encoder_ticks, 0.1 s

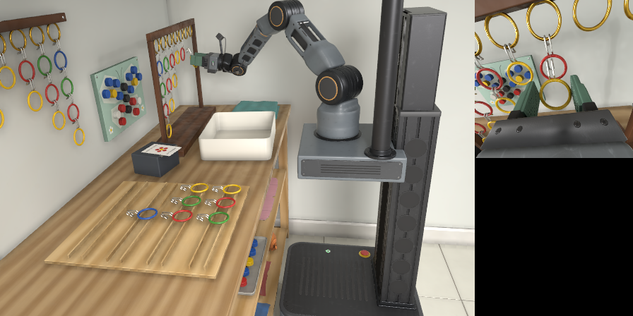R joints 39 41 90 133 64 -146, 640 -313 296, 99 4 16, 4 -100 -1, 54. Torso joints 469. Base. Camera 93 1307 580, 22 -89 -40, -98 -21 -7
2493,2520,3077,3563,2773,388,54,469,0,0,2048

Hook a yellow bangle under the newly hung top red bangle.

2484,2550,3051,3573,2771,380,50,469,0,0,2048
